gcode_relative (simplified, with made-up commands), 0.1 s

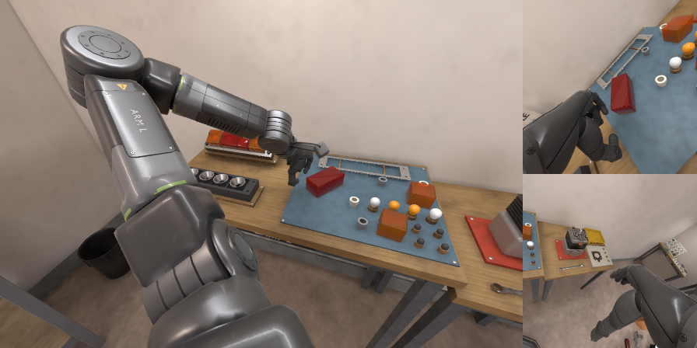R 432 -57 337, 0 0 -100, 100 0 0, 96, tips 15 -12 123, 21 106 124, 4 106 125, -13 107 122, -28 104 102. L 323 513 83, 0 0 -100, -84 -54 0, 25, tips 16 -18 107, 16 -73 108, 6 -44 74, -10 -40 66, -22 -39 59. Base. Head 69 36. Camera 63 84 485, 25 76 -60, 93 -36 -7

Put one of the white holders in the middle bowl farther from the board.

T2 G91 G1 X17.6 Y-13.0 Z-2.9 A0.0 B0.0 C0.0 S22.0
T2 M100 (index) -0.4 3.2 -0.7
